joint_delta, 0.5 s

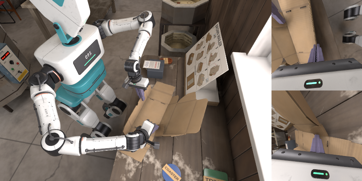R joints 81 41 -94 75 126 -52 27, 581 -97 796, 12 70 -70, -12 -69 -71, 0. L joints 105 19 -107 107 90 -74 -2, 435 37 814, 18 1 -98, -98 0 -18, 2. Torso joints 251. Base. Camera 716 -472 1634, -33 52 -79, 89 45 -7

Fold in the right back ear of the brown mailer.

R501519502516499497500500 L498501500499502502494498 B500500500
